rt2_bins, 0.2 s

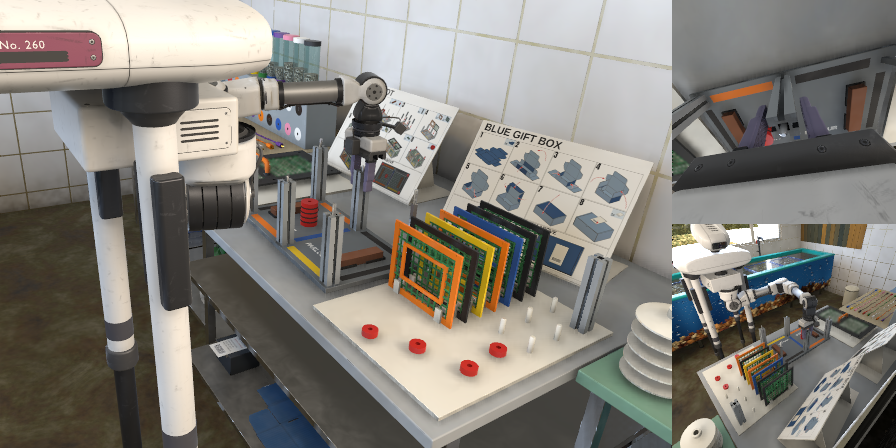R 712 238 934, -1 0 -100, -4 -100 0, 44. Base. Camera -85 -803 1405, 53 75 -41, 83 -55 6

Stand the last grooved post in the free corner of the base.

0 129 126 154 128 128 128 154 128 128 128
